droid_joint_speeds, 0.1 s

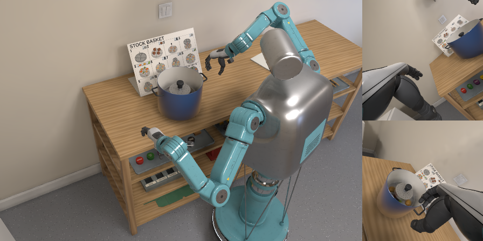R joints 130 19 -96 120 80 -82 96, 418 -4 1130, 4 0 -100, 99 13 4, 46, tips 15 16 124, 24 78 126, 6 77 125. L joints -13 44 80 122 90 -97 -19, 292 520 1092, 34 -6 -94, -92 16 -34, 96, tips 15 12 123, 21 -106 124, 4 -106 125. Torso joints 299. Base. Camera -393 1113 2128, 48 -52 -70, -72 -70 3

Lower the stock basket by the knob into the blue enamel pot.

done
